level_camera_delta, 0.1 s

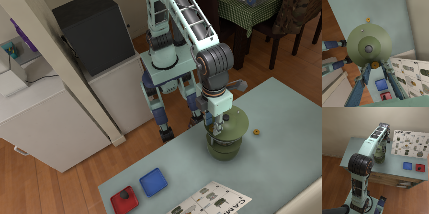R 62 599 372, -1 100 -1, 44 -1 -90, 37. Base. Camera 1706, -16 77 62, 98 20 0

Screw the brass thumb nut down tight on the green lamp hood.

R500500500501441500500 B500500500
